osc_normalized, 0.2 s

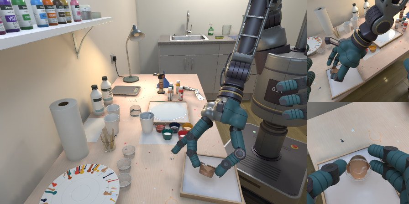R 911 -34 92, 68 13 -72, 19 -98 0, 48, tips 0 -39 232, 37 33 234, 0 38 235, -37 139 224. L 724 104 338, 18 -90 -40, -98 -12 -16, 202, tips 0 120 232, 37 -117 234, 0 -117 234, -37 -117 234. Camera 1355 162 571, -62 -63 -46, -70 71 -4

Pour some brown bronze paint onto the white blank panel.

[0.000, 0.000, 0.000, 0.000, 0.000, 0.000, 0.67, 0.000, 0.000, 0.000, 0.000, 0.000, 0.000, 0.000, 0.000, 0.000, 0.000, 0.000, 0.000, 0.000, 0.000, 0.000, 0.000, 0.000, 0.000, -1.00, 0.000, 0.000, 0.000, 0.000, 0.000, 0.000, 0.000, 0.000, 0.000, 0.000, 0.000, 0.000]
